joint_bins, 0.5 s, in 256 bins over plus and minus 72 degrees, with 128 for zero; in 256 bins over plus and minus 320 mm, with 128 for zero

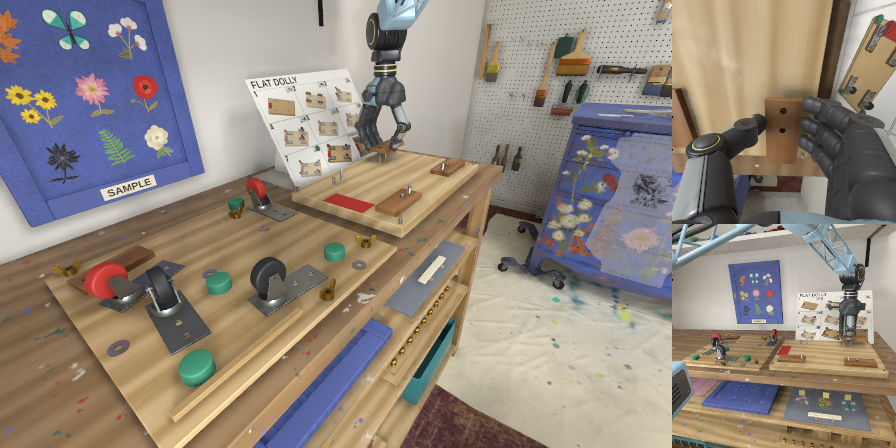R joints 43 58 -4 64 4 59 -35, 669 -574 80, -1 0 -100, 98 -21 -1, 44, tips 0 -35 175, 30 31 177, 0 32 177, -30 32 178. Torso joints 497. Base. Camera 357 304 321, 42 -77 -48, -89 -46 -4

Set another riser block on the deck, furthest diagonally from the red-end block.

128 129 128 128 128 127 128 49 128 128 128 128 128 128 128 128 128 128 128 128 128 128 128 128
